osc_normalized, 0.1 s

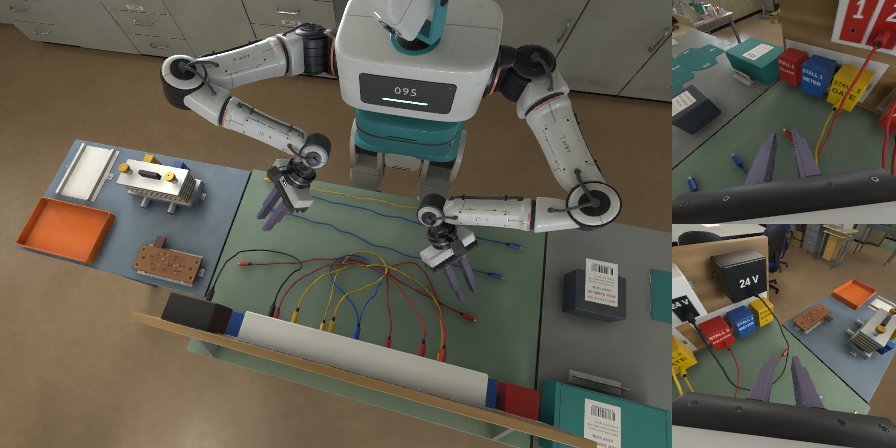R 431 -297 230, 48 -52 -71, -74 -67 -1, 28. L 470 241 116, 49 51 -71, 72 -69 0, 28. Base. Camera 697 62 1096, -32 -19 -93, -25 96 -11

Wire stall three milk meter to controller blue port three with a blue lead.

[-0.035, -0.027, -0.110, -0.001, 0.003, -0.099, 0.57, -0.066, 0.035, -0.019, -0.005, -0.003, 0.117, 0.57, 0.000, 0.000, 0.000]
